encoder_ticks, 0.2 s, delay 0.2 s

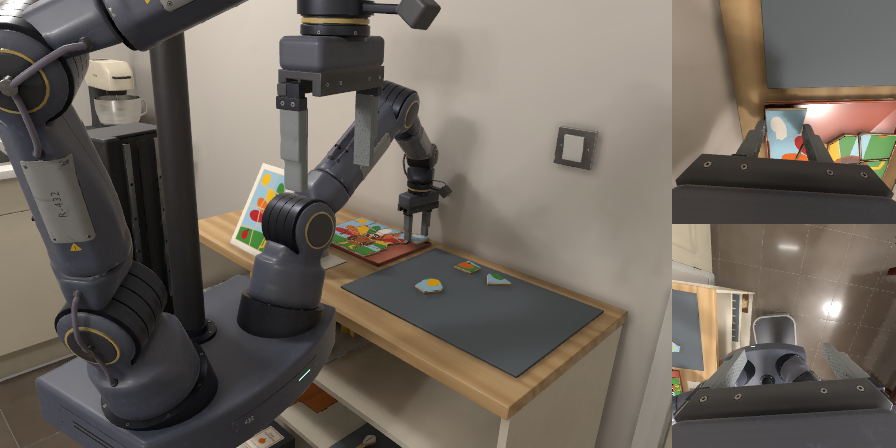R joints -24 11 16 67 -20 115 34, 354 -129 453, 0 0 -100, 0 -100 0, 110. L joints 77 35 -23 68 16 59 -120, 63 741 36, 0 0 -100, -36 -93 0, 52. Torso joints 535. Base. Camera 644 -571 587, -51 79 -35, 84 55 2
1773,2172,2235,2810,1821,3352,2438,110,2920,2451,1790,2820,2234,2723,682,52,535,0,0,2048

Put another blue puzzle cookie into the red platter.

1773,2173,2235,2810,1821,3352,2438,110,2922,2459,1792,2821,2236,2715,681,48,535,0,0,2048
